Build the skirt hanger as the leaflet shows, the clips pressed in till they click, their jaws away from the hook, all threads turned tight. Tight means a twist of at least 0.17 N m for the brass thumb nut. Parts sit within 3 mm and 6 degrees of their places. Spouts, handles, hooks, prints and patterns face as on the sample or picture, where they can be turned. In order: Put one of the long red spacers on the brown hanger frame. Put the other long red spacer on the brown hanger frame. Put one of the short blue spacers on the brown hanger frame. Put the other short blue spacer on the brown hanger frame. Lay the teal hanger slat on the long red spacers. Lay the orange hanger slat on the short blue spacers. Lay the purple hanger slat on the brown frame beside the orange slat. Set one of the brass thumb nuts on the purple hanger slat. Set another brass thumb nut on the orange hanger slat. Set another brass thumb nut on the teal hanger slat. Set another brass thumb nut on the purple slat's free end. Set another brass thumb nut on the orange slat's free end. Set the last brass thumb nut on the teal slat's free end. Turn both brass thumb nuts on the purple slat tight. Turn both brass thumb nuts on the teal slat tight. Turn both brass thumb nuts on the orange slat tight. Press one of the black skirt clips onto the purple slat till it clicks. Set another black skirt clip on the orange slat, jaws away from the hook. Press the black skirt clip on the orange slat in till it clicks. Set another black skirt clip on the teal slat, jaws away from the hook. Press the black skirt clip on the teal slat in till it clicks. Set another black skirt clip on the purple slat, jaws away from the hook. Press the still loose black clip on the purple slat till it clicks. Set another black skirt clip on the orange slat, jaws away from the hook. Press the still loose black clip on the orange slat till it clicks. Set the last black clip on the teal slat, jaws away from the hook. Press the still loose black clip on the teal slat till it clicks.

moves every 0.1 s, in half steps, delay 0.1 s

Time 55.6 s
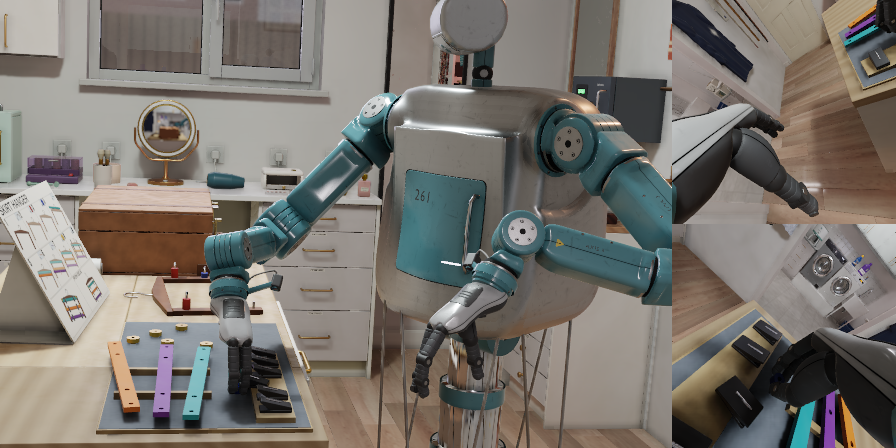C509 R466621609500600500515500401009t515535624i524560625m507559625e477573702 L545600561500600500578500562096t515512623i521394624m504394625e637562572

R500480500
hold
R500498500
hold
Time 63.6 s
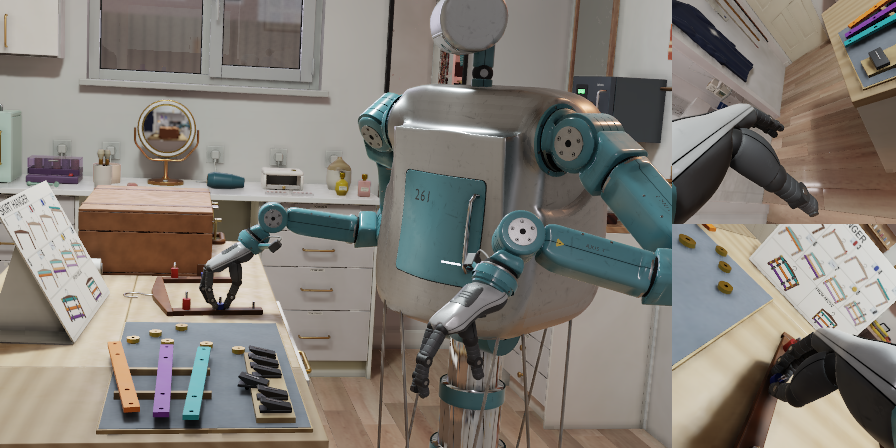C509 R443625753497600498401497484010t515535624i524560626m507560625e539579763 L545600561500600500578500562096t515512623i521394624m504394625e637562572

R500492500t500498500i500502500m500502500
R500478500t500497500i500502500m500503500
R500456500t500494500i500507500m500506500
R501438497t500491500i500509499m500508500
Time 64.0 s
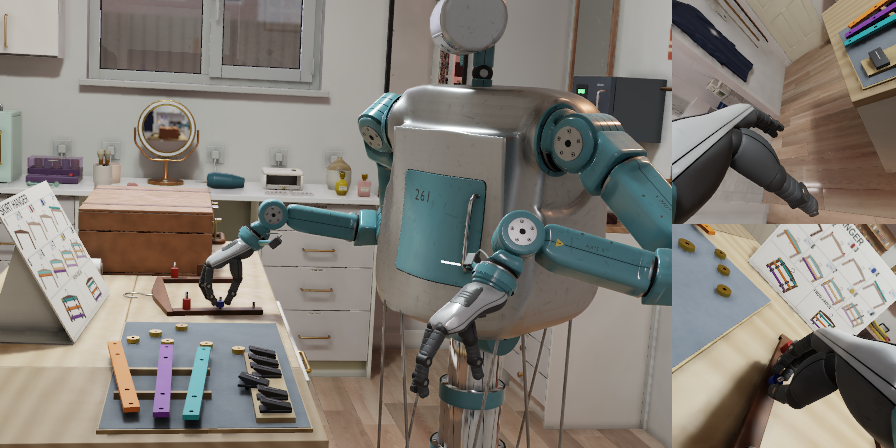C509 R443622753498600498401497484015t515532624i525562626m507563625e539578763 L545600561500600500578500562096t515512623i521394624m504394625e637562572

R502432489
R500436472i499504500
R502452448500502500500
R502472426m500501500
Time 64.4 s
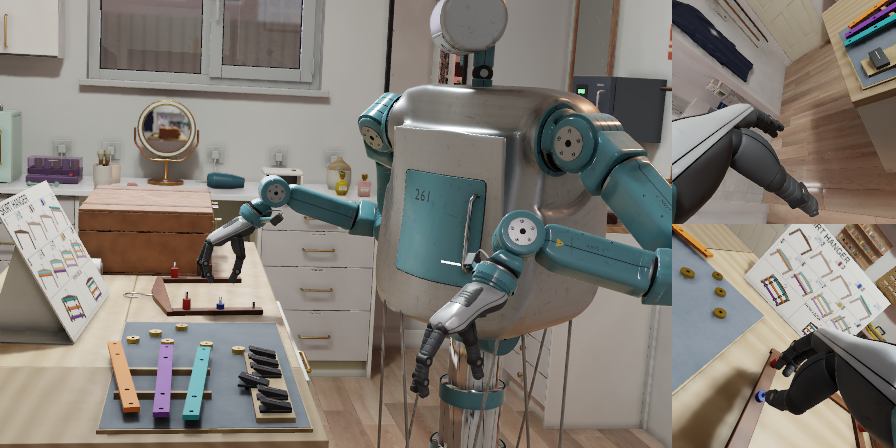C509 R443608749497600498401497484031t515524624i524570625m507570625e537576766 L545600561500600500578500562096t515512623i521394624m504394625e637562572

R505488406
R504496392
R506500385499502498500
R505500383
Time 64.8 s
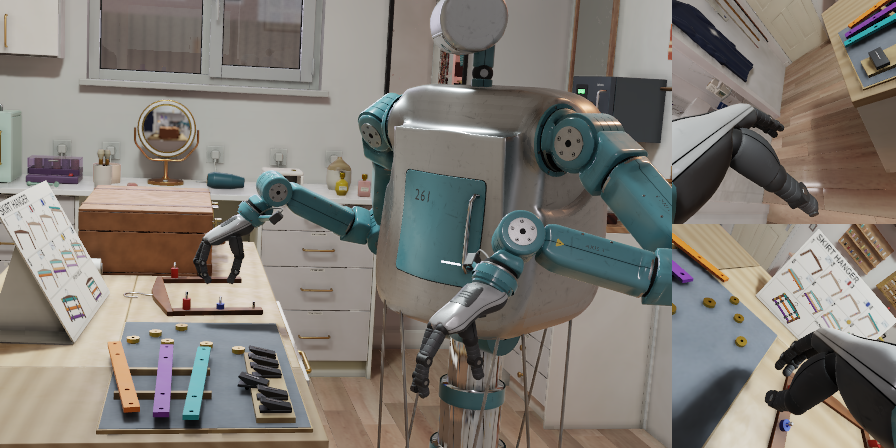C509 R444606732497600498401497485032t515523624i524570625m507570625e533581761 L545600561500600500578500562096t515512623i521394624m504394625e637562572

R505500383500502500500
R505500383500502500500
R505500383
R506500385499502498500
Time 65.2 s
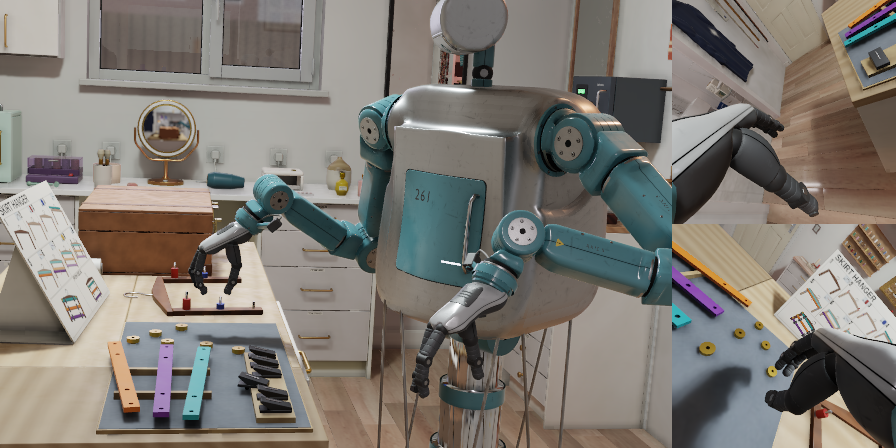C509 R445606704498600499401498487032t515523624i524570625m507570625e525588749 L545600561500600500578500562096t515512623i521394624m504394625e637562572

R504500385
R505500383
R505500383502500499500e453506426
R505498383502502499500e441496439
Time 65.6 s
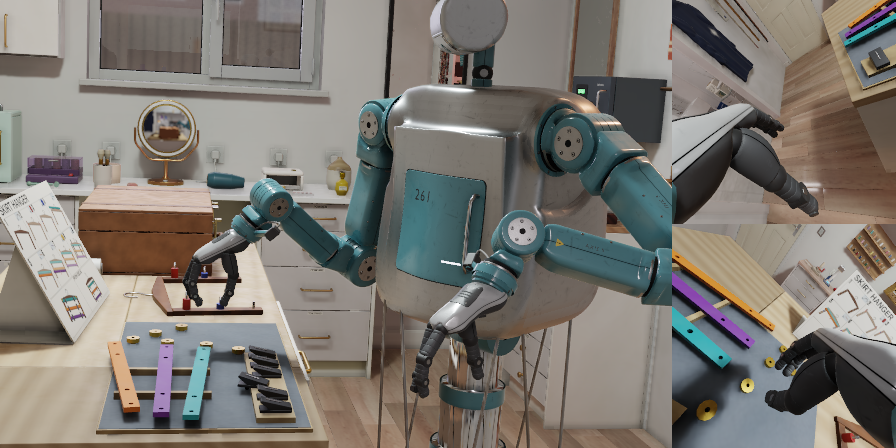C509 R446606680499600499401499488032t515523624i524570625m507570625e517593731 L545600561500600500578500562096t515512623i521394624m504394625e637562572

R506498385e440490442
R506500385e442486436
R506502385499502498500e442482432
R506500385e440474431
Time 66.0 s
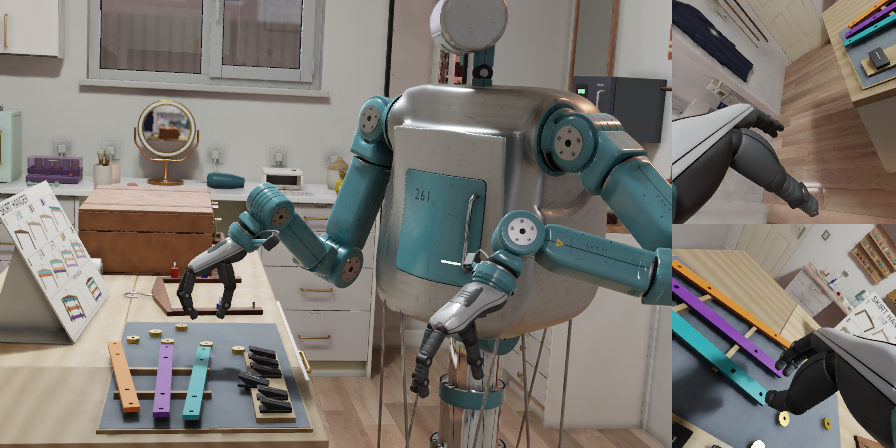C509 R447606656499600500401499489032t515523624i524570625m507570625e504591718 L545600561500600500578500562096t515512623i521394624m504394625e637562572

R506500385e450470425
R505500389e473472416
R506502402497502499500e493476419
R504506419
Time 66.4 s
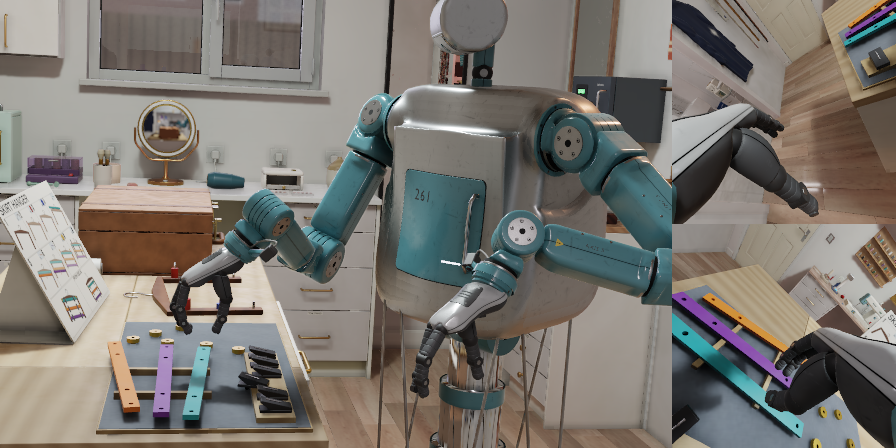C509 R448606632499600500400499491032t515523624i524570625m507570625e495585702 L545600561500600500578500562096t515512623i521394624m504394625e637562572

R503520445
R501534468500500500500
R501536485
R500526496
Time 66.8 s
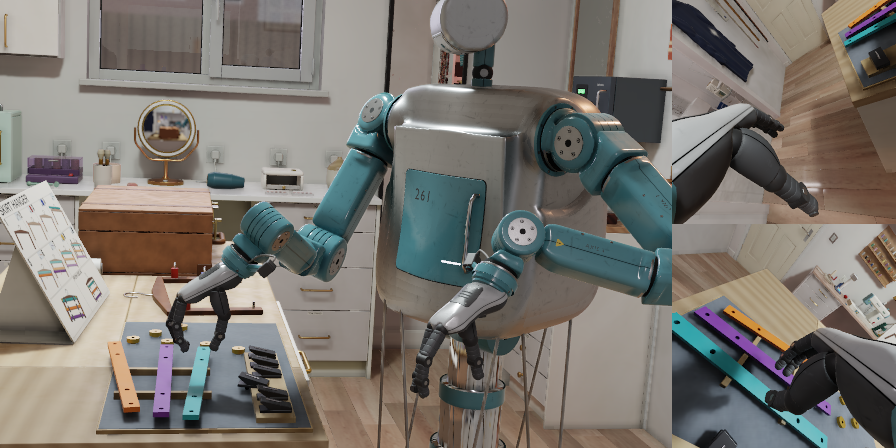C509 R449611622500600500400500492032t515523624i524570625m507570625e496582691 L545600561500600500578500562096t515512623i521394624m504394625e637562572

R500514500
hold
R500502500
hold
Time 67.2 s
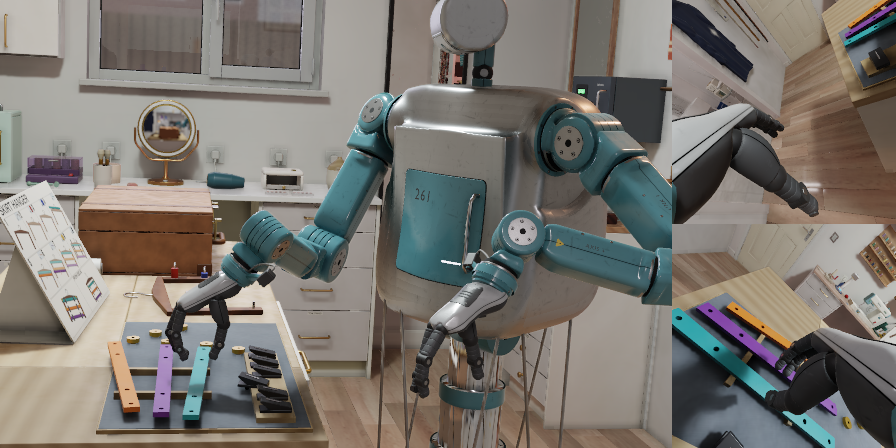C509 R449613621500600500400500491032t515523624i524570625m507570625e496583691 L545600561500600500578500562096t515512623i521394624m504394625e637562572

hold
R500506500
R500516500
R500528500e493502509
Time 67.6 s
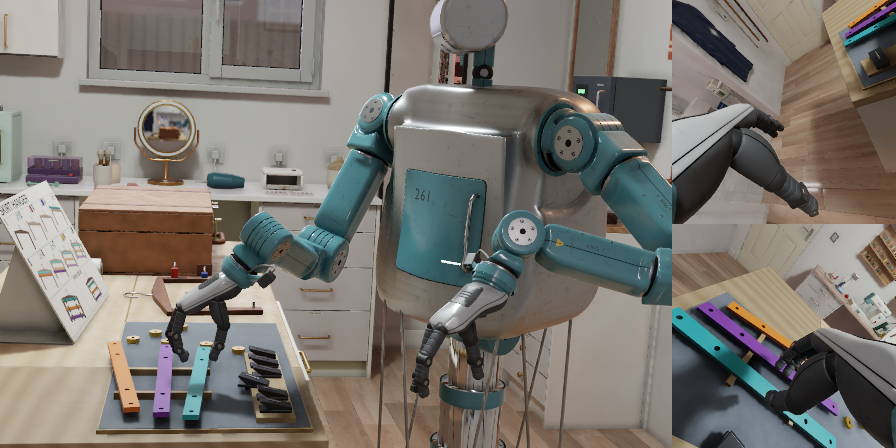C509 R449614621500600500400500491032t515523624i524570625m507570625e497583691 L545600561500600500578500562096t515512623i521394624m504394625e637562572

R500534500e486500514
R500534500499500503500e490500512
R500530500
R500524500
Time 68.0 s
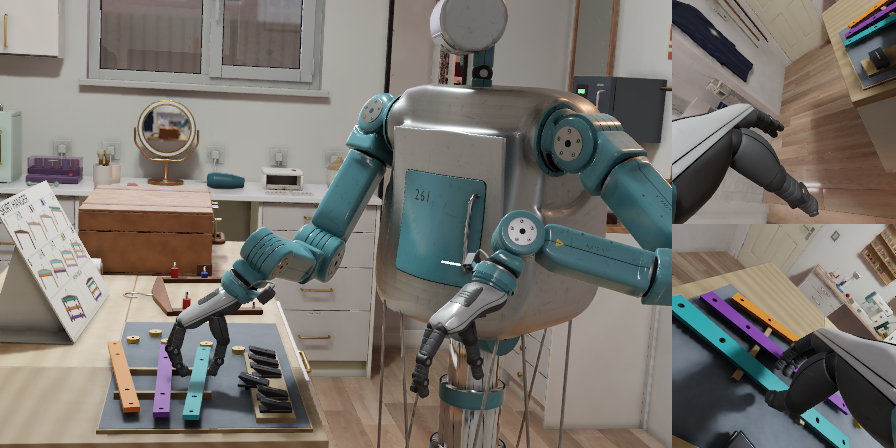C509 R449621621499600500400499491032t515523624i524570625m507570625e495583693 L545600561500600500578500562096t515512623i521394624m504394625e637562572

R500518500
R500510500
hold
hold
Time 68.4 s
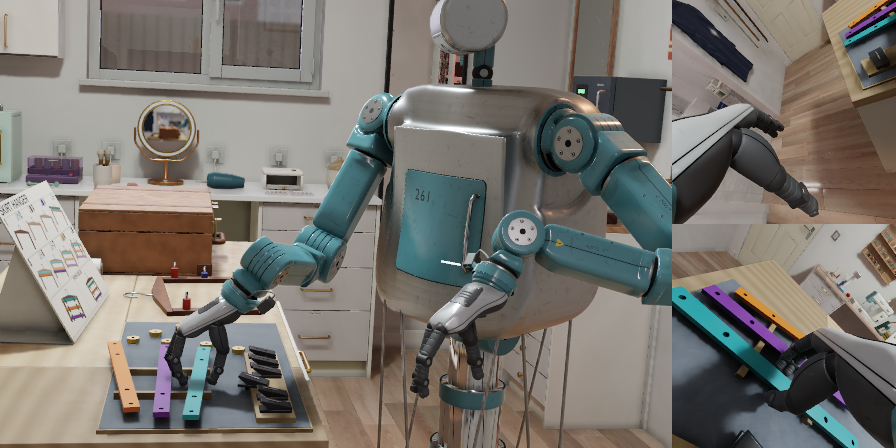C509 R449624621499600499400499491032t515523624i524570625m507570625e496584694 L545600561500600500578500562096t515512623i521394624m504394625e637562572

R500500500
hold
Rt501508500i497492500m497492500
hold
Rm498493500
Rt501504500i500496499m500496500
Rt501507500i500495499m500495500
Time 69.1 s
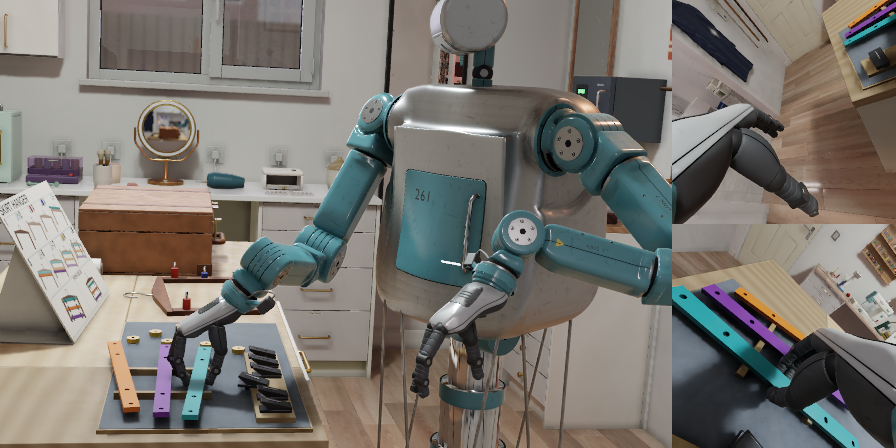C509 R449624621499600500400499491021t516528625i521564626m504564626e496584694 L545600561500600500578500562096t515512623i521394624m504394625e637562572

Ri500493499m500494499
Ri500492498m500493498
Ri499491498m501493497
Ri499491497m501493496
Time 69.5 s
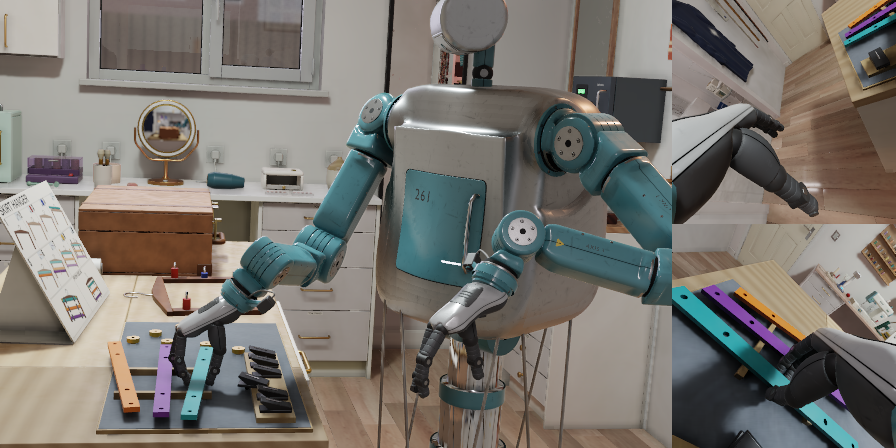C509 R449624621499600499400499491020t516528626i521563626m504562626e496584694 L545600561500600500578500562096t515512623i521394624m504394625e637562572

Ri499492497m501494496
hold
hold
hold
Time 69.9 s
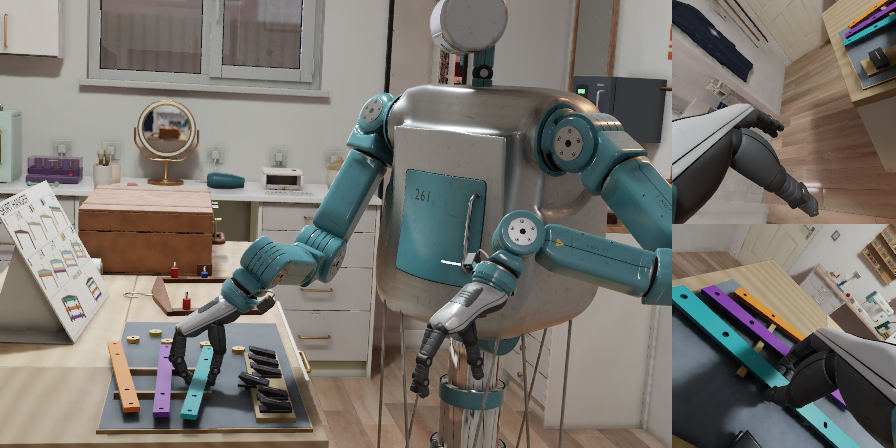C509 R449624621499600499400499491019t516526626i521560625m505560624e496584694 L545600561500600500578500562096t515512623i521394624m504394625e637562572

R500494500
R500482500
R500466500
R500456500
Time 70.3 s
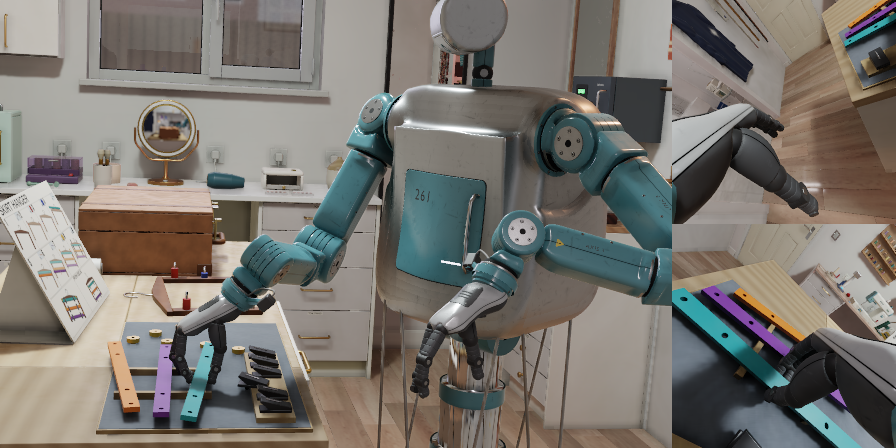C509 R449623621499600500400499491019t516525626i521560625m505560624e495583694 L545600561500600500578500562096t515512623i521394624m504394625e637562572

R500460500
R500472500
R499486498
hold
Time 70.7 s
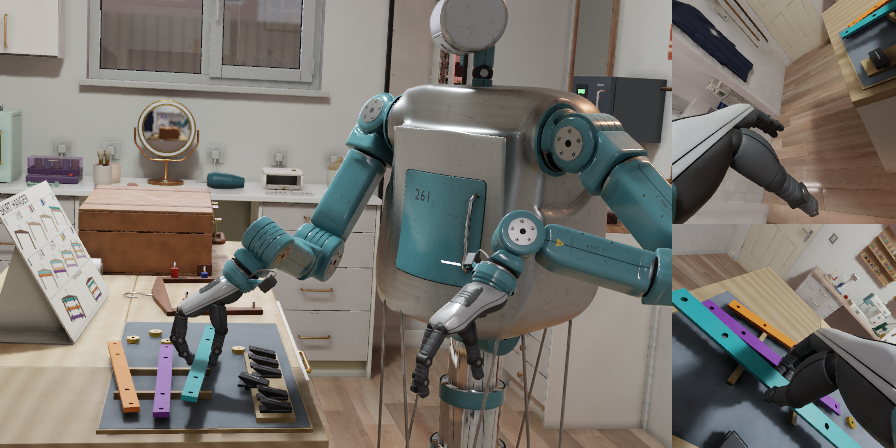C509 R449616621499600499400499491019t516525626i521560625m505560624e494583693 L545600561500600500578500562096t515512623i521394624m504394625e637562572

hold
hold
R500490500
R501478502
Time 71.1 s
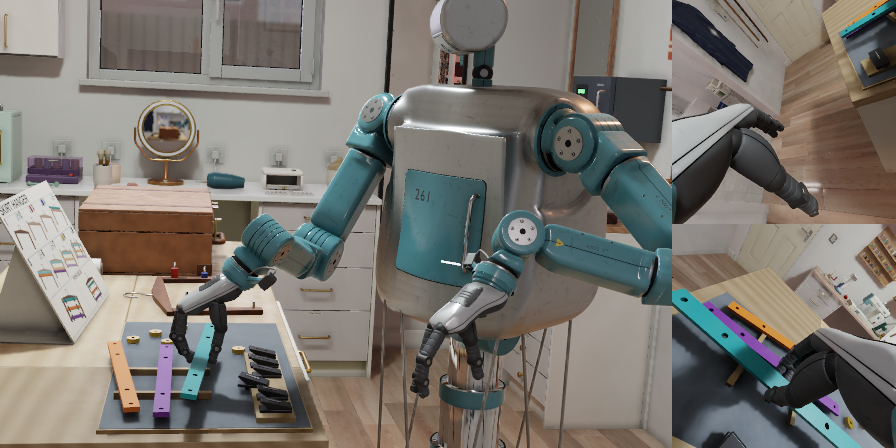C509 R449615621499600500400499491019t516525626i521560625m505560624e494582693 L545600561500600500578500562096t515512623i521394624m504394625e637562572

R498466507
R496460518
R491466540501498497500
R486480561
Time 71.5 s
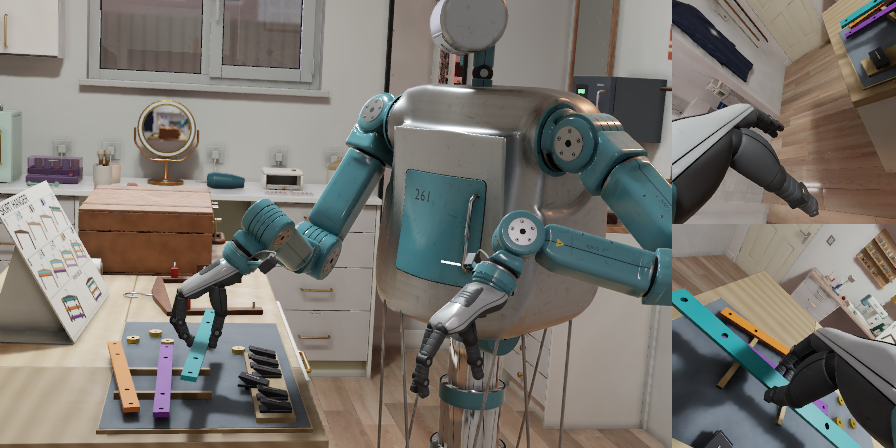C509 R449607624499600499400499491019t516525626i521560625m505560624e493582693 L545600561500600500578500562096t515512623i521394624m504394625e637562572

R480494582499498498500e485512574
R477498598499496498500
R474500608500496496500
R473500610500496496500
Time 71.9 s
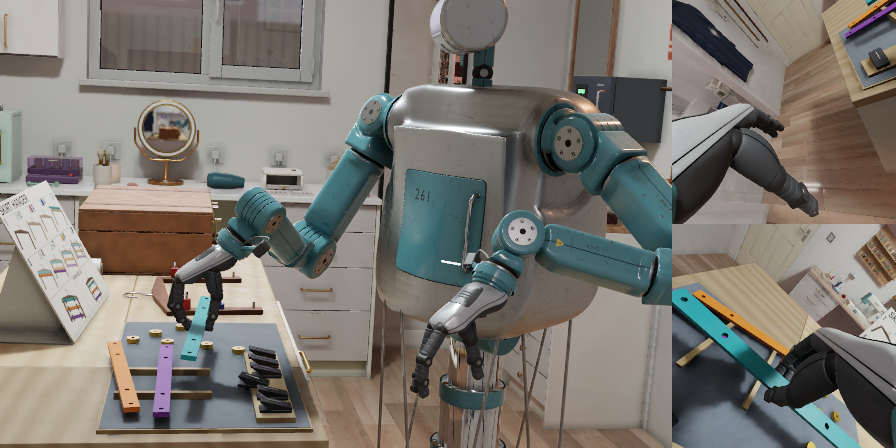C509 R444606642500600499401500489019t516525626i521560625m505560624e490584707 L545600561500600500578500562096t515512623i521394624m504394625e637562572

R474500612501496497500
R474500612501496497500
R473500610499496498500
R475500610499496498500e508476606
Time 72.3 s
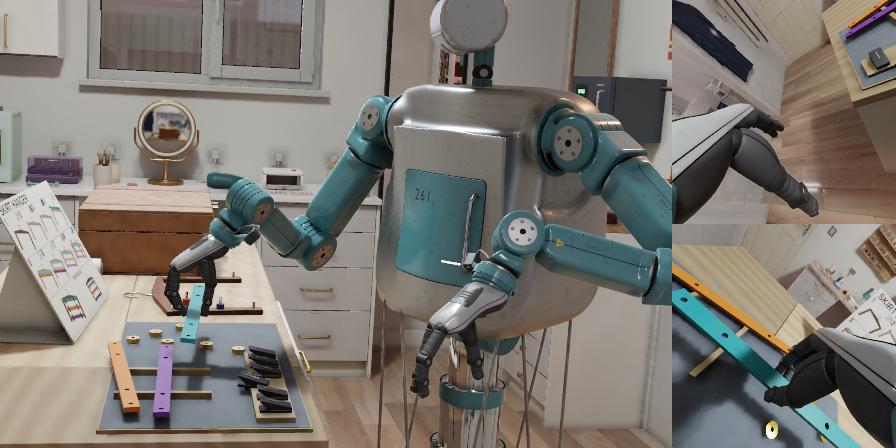C509 R439606665503600499401503486019t516525626i521560625m505560624e490584728 L545600561500600500578500562096t515512623i521394624m504394625e637562572

R476500612501496497500
R474500612501496497500
R473500610501496497500
R473500610501496497500
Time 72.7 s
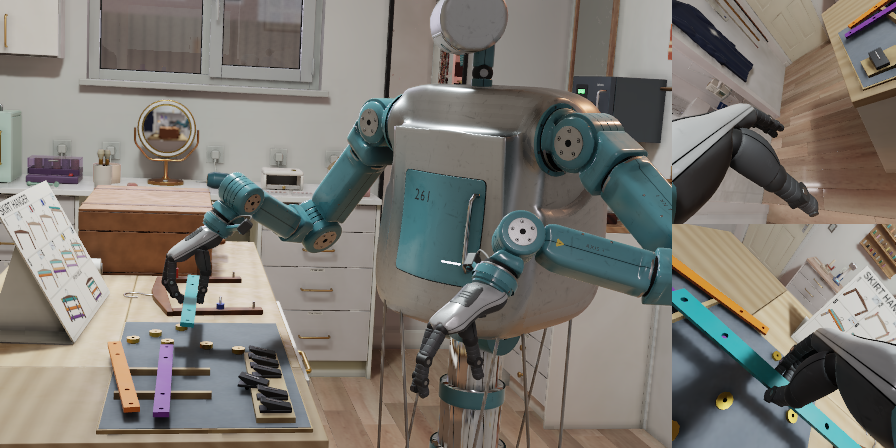C509 R434606688504600499402504483019t516525626i521560625m505560624e493578750 L545600561500600500578500562096t515512623i521394624m504394625e637562572

R473500610501496497500
R474502612501496497500
R474502612501496497500
R474500612499496498500
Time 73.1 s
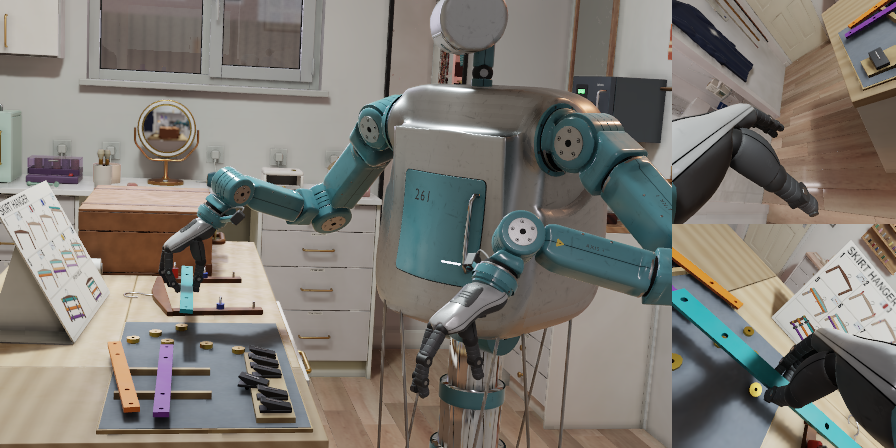C509 R428606711507600499402506479019t516525626i521560625m505560624e499570766 L545600561500600500578500562096t515512623i521394624m504394625e637562572

R473498610499496498500
R473500610501496497500
R476500612501496497500
R476500612501496497500
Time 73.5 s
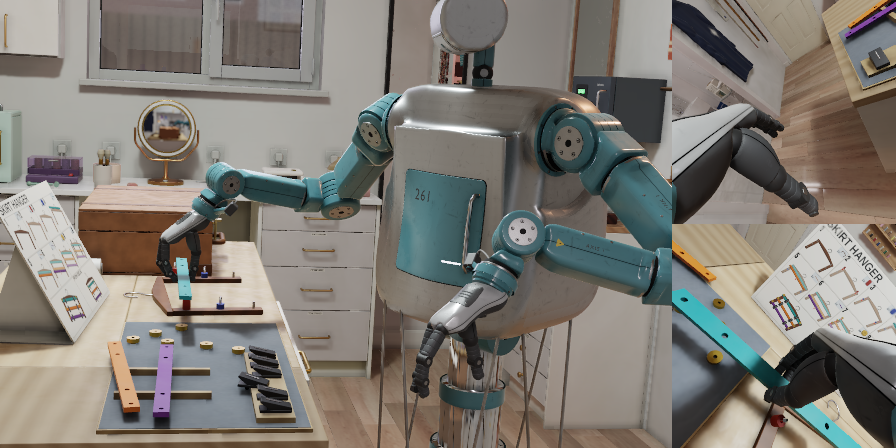C509 R423606735508600499403508476019t516525626i521560625m505560624e505564774 L545600561500600500578500562096t515512623i521394624m504394625e637562572

R474500612501496497500
R473500610501496497500
R473502610501496497500
R475502610501496497500
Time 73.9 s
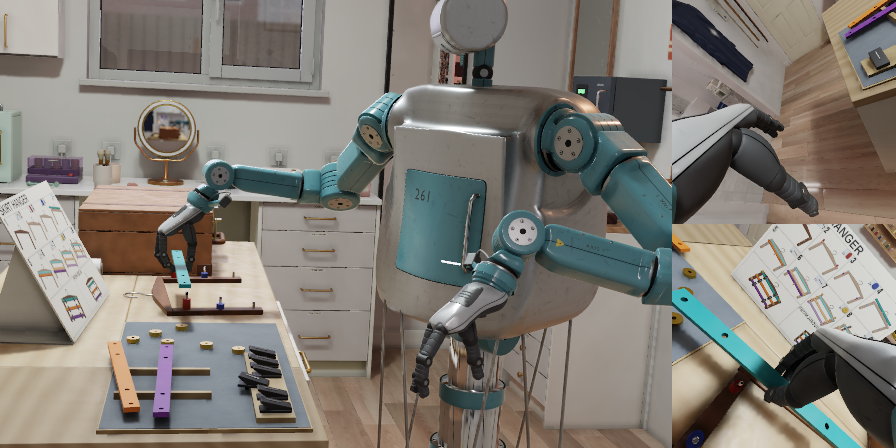C509 R418606755510599499404510474019t516525626i521560625m505560624e506559778 L545600561500600500578500562096t515512623i521394624m504394625e637562572

R478500600501496497500
R481500586
R483506564502498499500
R488512543
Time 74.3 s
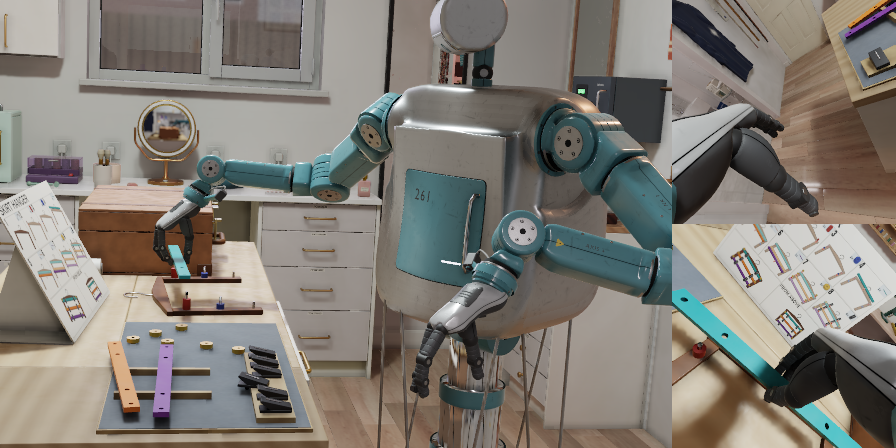C509 R413606778512599499405511471019t516525626i521560625m505560624e501555779 L545600561500600500578500562096t515512623i521394624m504394625e637562572

R494518524
R499520509500500500500
R501514502
hold
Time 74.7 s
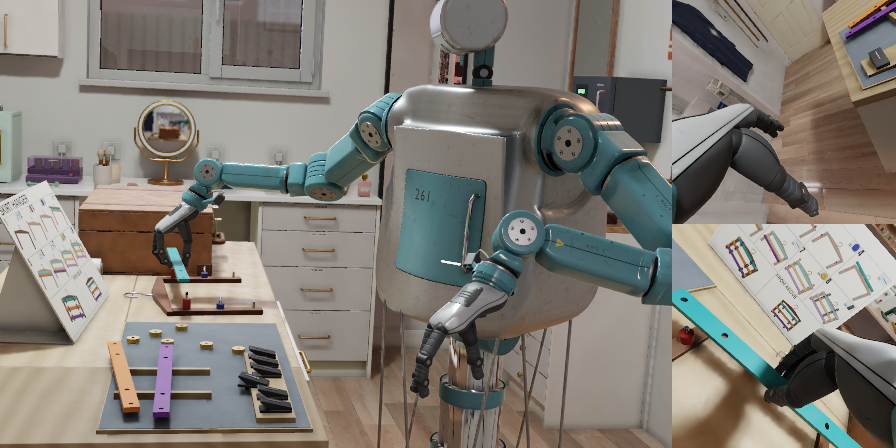C509 R412610782512599499405512470019t516525626i521560625m505560624e498554778 L545600561500600500578500562096t515512623i521394624m504394625e637562572

hold
hold
R501504502
R503510507
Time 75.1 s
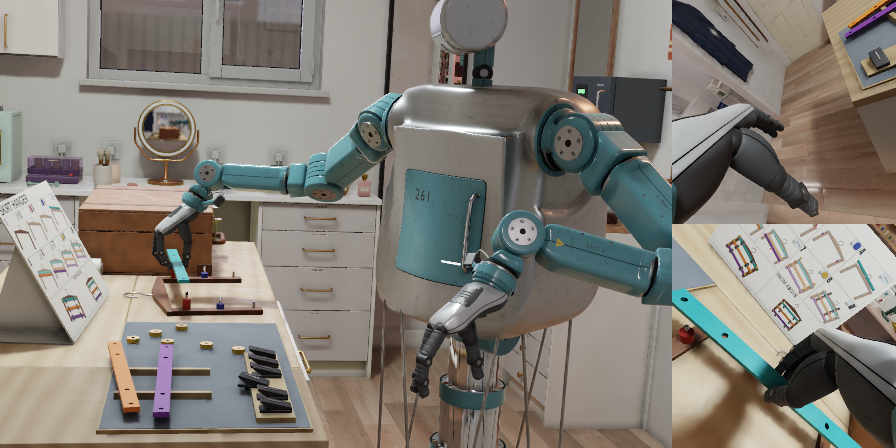C509 R412610782512599500405511470019t516525626i521560625m505560624e498555778 L545600561500600500578500562096t515512623i521394624m504394625e637562572

R505518513499500498500
R506524517
R504522516
R504514511
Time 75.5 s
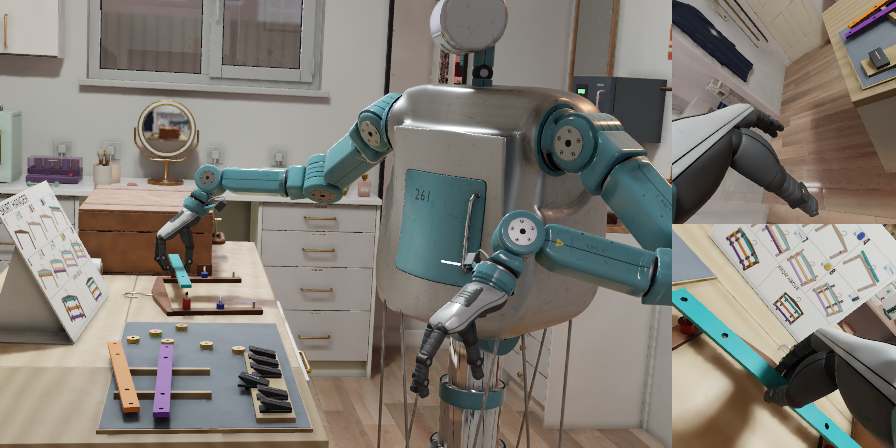C509 R413614785513599499405512470019t516525626i521560625m505560624e497555777 L545600561500600500578500562096t515512623i521394624m504394625e637562572

R502506506
hold
hold
hold
R501502502
